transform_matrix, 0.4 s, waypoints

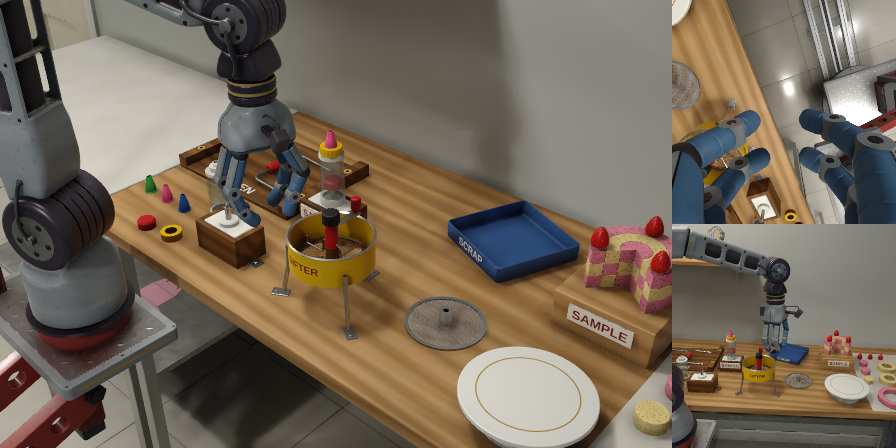R 428 -341 317, -2 -4 -100, -96 29 1, 31, tips 18 -27 147, 18 21 147, -18 21 147, -18 -21 147. Camera -123 -1047 853, 59 61 -54, 71 -71 -2
matrix: -0.291 -0.957 -0.021 0.428 -0.956 0.291 -0.039 -0.341 0.043 0.008 -0.999 0.317; gripper: 0.031; thumb: 0.018 -0.027 0.147; index: 0.018 0.021 0.147; middle: -0.018 0.021 0.147; ring: -0.018 -0.021 0.147

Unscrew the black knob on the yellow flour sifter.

matrix: -0.281 -0.959 -0.049 0.522 -0.960 0.281 0.004 -0.298 0.010 0.049 -0.999 0.291; gripper: 0.018; thumb: 0.018 -0.018 0.145; index: 0.018 0.013 0.144; middle: -0.018 0.013 0.144; ring: -0.018 -0.012 0.144
